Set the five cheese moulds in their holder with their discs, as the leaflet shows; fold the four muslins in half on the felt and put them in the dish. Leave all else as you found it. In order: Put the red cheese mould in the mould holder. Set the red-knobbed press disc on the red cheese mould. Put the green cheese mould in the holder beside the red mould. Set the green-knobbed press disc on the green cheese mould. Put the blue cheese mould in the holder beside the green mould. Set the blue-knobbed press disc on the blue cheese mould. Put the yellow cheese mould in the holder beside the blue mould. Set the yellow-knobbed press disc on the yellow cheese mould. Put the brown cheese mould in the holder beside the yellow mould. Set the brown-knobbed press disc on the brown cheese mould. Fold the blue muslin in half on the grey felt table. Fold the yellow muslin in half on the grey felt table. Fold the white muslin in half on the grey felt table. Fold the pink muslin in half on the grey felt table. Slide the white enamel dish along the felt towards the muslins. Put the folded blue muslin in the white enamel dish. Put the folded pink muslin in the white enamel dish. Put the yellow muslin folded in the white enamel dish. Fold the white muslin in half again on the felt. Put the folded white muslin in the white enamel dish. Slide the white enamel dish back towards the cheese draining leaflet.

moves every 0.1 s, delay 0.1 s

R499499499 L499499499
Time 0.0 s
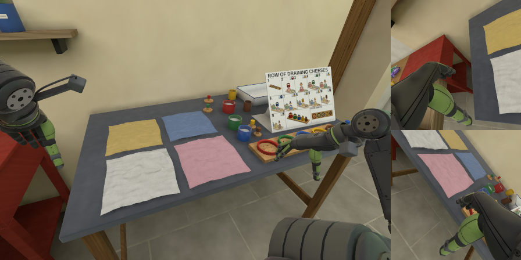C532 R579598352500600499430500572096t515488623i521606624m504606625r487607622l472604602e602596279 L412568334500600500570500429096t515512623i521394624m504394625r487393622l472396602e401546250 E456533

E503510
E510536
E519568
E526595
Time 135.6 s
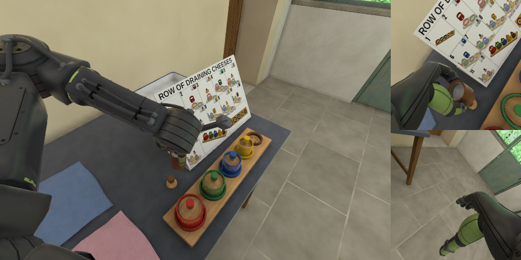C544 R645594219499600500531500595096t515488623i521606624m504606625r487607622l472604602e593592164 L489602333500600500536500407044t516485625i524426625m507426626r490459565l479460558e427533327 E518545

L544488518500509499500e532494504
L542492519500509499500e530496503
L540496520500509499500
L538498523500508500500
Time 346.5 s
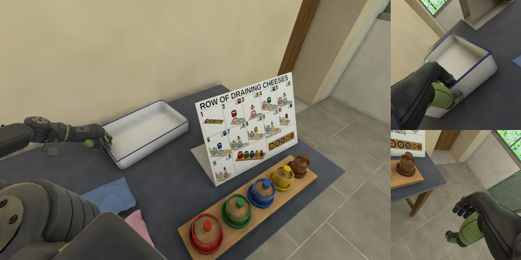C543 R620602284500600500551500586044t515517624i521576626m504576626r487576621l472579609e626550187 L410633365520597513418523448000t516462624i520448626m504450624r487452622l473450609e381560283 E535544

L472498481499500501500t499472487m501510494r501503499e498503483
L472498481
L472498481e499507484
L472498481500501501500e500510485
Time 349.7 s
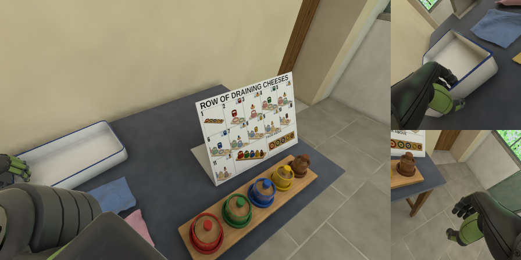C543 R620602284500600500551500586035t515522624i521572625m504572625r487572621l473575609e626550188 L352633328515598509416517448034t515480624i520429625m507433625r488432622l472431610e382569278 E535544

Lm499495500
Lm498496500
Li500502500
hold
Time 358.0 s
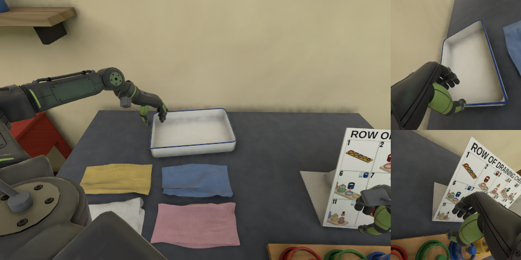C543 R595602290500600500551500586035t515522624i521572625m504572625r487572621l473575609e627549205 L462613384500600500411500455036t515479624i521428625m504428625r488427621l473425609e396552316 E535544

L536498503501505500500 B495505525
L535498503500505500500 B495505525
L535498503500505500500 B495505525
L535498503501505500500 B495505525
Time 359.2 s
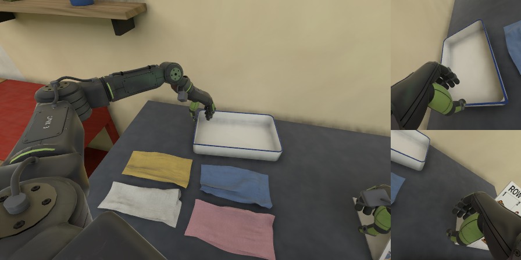C543 R595602289500600500551500586035t515522624i521572625m504572625r487572621l473575609e627549204 L507613388500600500403500476036t515479624i521428625m504428625r488427621l473425609e425560338 E535544

L532498497500504500500e525502508 B495505523
L531499496500504500500 B495504522
L529498496501504500500 B496504522
L530498495501504500500 B496505522
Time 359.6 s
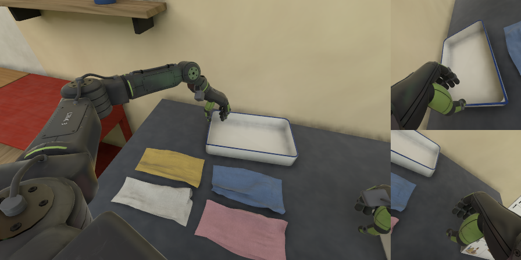C543 R595602289500600500551500586035t515522624i521572625m504572625r487572621l473575609e627549204 L521613387500600499401500483036t515479624i521428625m504428625r488427621l473425609e436560342 E535544

L530498495500504500500 B496505521
L528499495500504500500 B496504520
L527499494500504500500 B496504520
L527499494501504500500 B496504520
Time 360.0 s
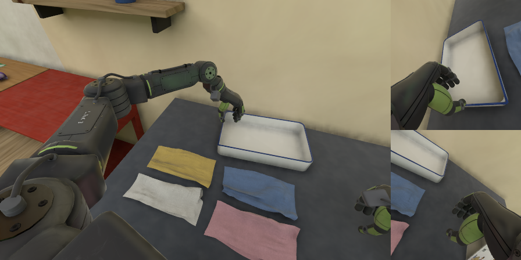C543 R595602289500600500551500586035t515522624i521572625m504572625r487572621l473575609e627549204 L534613385500600500401500489036t515479624i521428625m504428625r488427621l473425609e447561344 E535544

L525498494501504499500 B496504519
L524499494500504500500 B496504518
L524499493500503500500e525498500 B497504517
L523498493500503500500e523496499 B497503517
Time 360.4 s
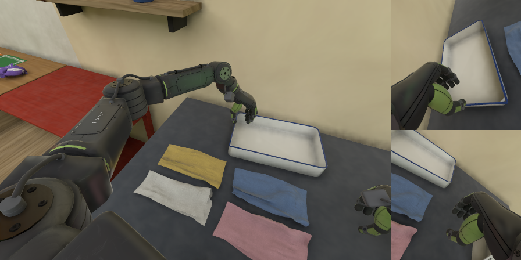C543 R595602289500600500551500586035t515522624i521572625m504572625r487572621l473575609e626549204 L545613383500600500400500495036t515479624i521428625m504428625r488427621l473425609e458562345 E535544

L522499494500503500500 B497503517
L521499493500503500500 B497503516
L520498493501503499500 B497503515
L518499494501503499500 B497503515
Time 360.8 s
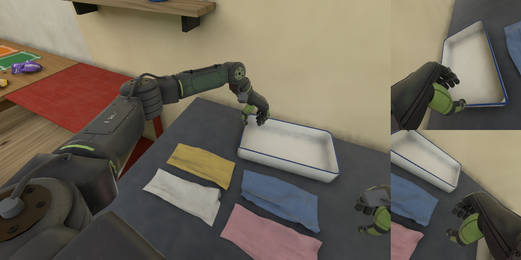C543 R595602289500600500551500586035t515522624i521572625m504572625r487572621l473575609e626549204 L555613381500600499400500500036t515479624i521428625m504428625r488427621l473425609e467561344 E535544

R499499499 L518499494500503500500 B497503514
L517499493500503500500 B497503513
L516498494500503500500 B497503512
L514499494500502500500 B498503512
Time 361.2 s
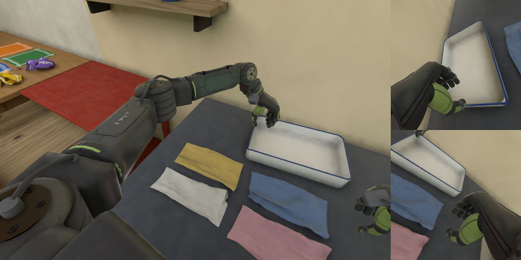C543 R595602289500600500551500586035t515522624i521572625m504572625r487572621l473575609e626549204 L563613378500600500400500504036t515479624i521428625m504428625r488427621l473425609e476561342 E535544

L513499494500502500500 B498502511
L512499495 B498502510
L512498495501502500500 B498502509
L511498494 B498502509
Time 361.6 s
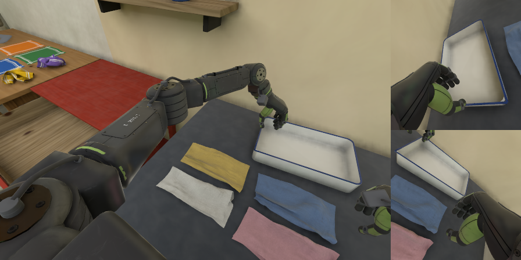C543 R594602289500600500551500586035t515522624i521572625m504572625r487572621l473575609e626549204 L569613376500600499400500507036t515479624i521428625m504428625r488427621l473425609e483561340 E535544

L509499495500502499500 B498502508
L507499496 B499501507
L507499496500501500500 B499501506
L506499497 B499501506
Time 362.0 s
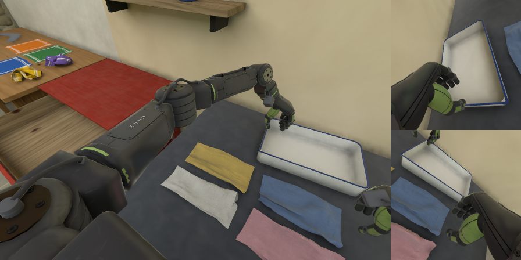C543 R595602289500600500551500586035t515522624i521572625m504572625r487572621l473575609e626549204 L574613375500600500401500510036t515479624i521428625m504428625r488427621l473425609e488561338 E535544

L505498496500501500500 B499501505
L503498497 B499501504
B500501503
L500499498
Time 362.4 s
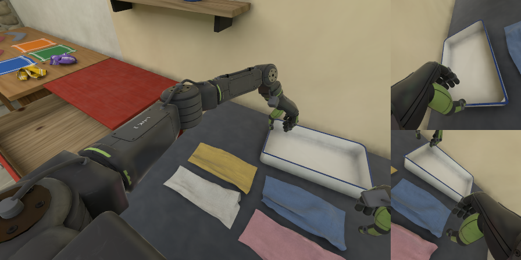C543 R594602289500600500551500586035t515522624i521572625m504572625r487572621l473575609e626549204 L577613373500600500401500511036t515479624i521428625m504428625r488427621l473425609e492561337 E535544

L500499499500501500500
hold
hold
hold
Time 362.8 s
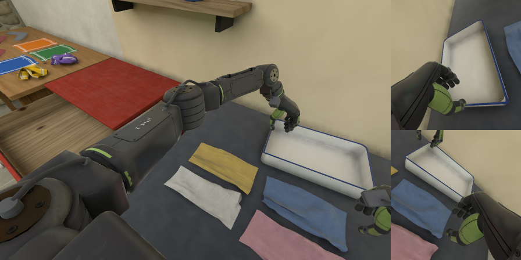C543 R594602289500600500551500586035t515522624i521572625m504572625r487572621l473575609e626549204 L578613373500600500401500512036t515479624i521428625m504428625r488427621l473425609e493561336 E535544

hold
hold
E497500
E479503
E449509
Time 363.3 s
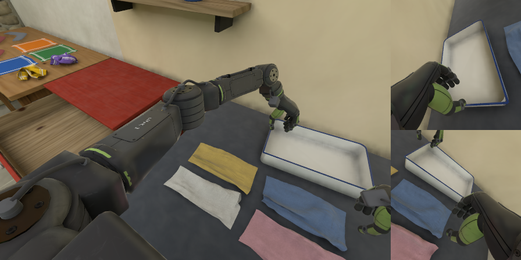C543 R594602290500600500550500586035t515522624i521572625m504572625r487572621l473575609e626549205 L576613374500600500401500511036t515479624i521428625m504428625r488427621l473425609e492561336 E534544

E417514
E396518
E393518
E411515
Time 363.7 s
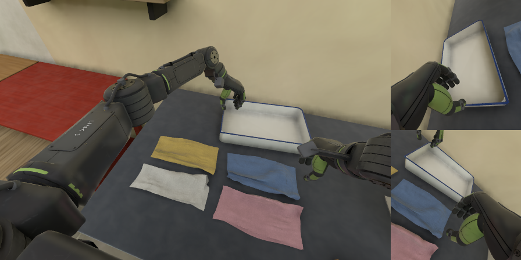C546 R569601319500600500518500598035t515522624i521572625m504572625r487572621l473575609e628548250 L524612392500600500403500477036t515479624i521428625m504428625r488427621l473425609e457560328 E515547

E443510
hold
hold
hold
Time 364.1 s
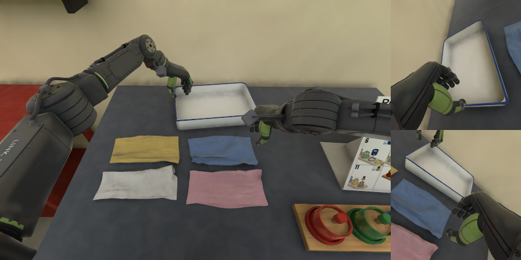C549 R545601334500600500493500600035t515522624i521572625m504572625r487572621l473575609e619547282 L483611394500600500411500454036t515479624i521428625m504428625r488427621l473425609e434559315 E500550

hold
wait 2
R500501499 L501499494500497500500
R502505498501499500500 L503499488500493500500
R503508497502499500500 L505499482500490500500
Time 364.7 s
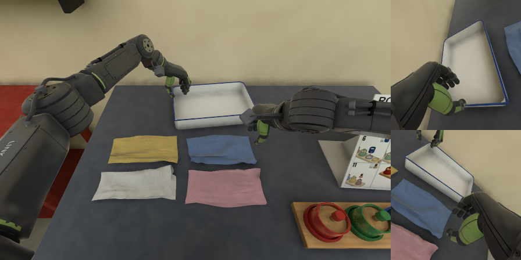C549 R544601335500600500493500600035t515522624i521572625m504572625r487572621l473575609e619548283 L483611393500600500412500452036t515479624i521428625m504428625r488427621l473425609e432559314 E500550

R504510497503499500500 L507499477500487500500
R504511497503498500500 L509500474500486500500
R504512498502498501500 L509501473500486499500
R504512498502499501500 L510501473500486499500
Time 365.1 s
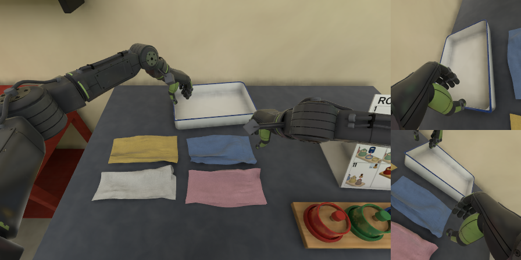C549 R546605334500600504490496599035t515522624i521573625m504572625r487572621l473575609e621550280 L486611385499600500423499437036t515479624i521428625m504428625r488427621l473425609e420558312 E500550

R504512498503499500500 L509501473499485500500e488489496
R503512498503498500500 L509501473499485500500e493490498
R502512498502498500500 L510501473500486499500e496494499
R502512498502499500500 L510502472500486499500
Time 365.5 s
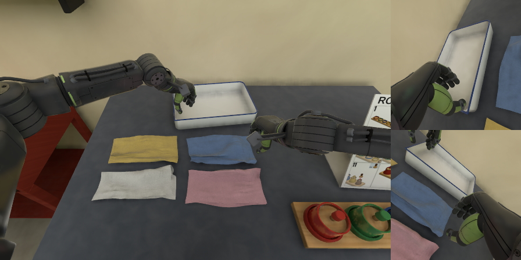C549 R548611334499600507488492599035t515522624i521573625m504572625r487572621l473575609e623553277 L490612373499600500438500422036t515479624i521428625m504428625r488427621l473425609e414554310 E500550

R501512498 L509502471500485499500
R501512499 L508504470500485499500
R500512499 L508505469501486499500
R500512499 L508508466502486500500
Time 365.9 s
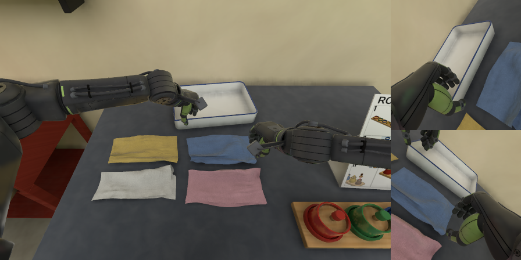C549 R549617334499600509487491599035t515522624i521573625m504572625r487572621l473575609e623556276 L494613361500600501456501410036t515479624i521428625m504428625r488427621l473425609e413555309 E500550

R500512499 L507510464503486499500
R500512499 L506514464503486499500e509514502
R500512499 L505516465503487499500e514514503
R500512499 L505519469503489499500
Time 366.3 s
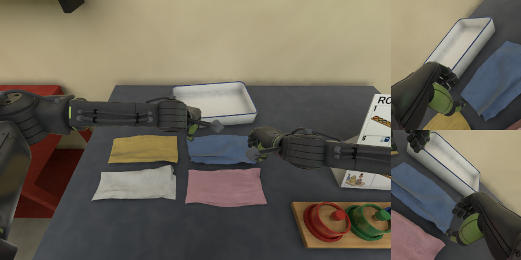C549 R549623334499600509487491599035t515522624i521572625m504572625r487572621l473575609e623559276 L498618347501600506476506403036t515479624i521428625m504428625r488427621l473425609e415560310 E500550

R499513499 L504522474502491499500
R499510499e499502502 L503522482501495499500
R499507499 L502518489
L500510495
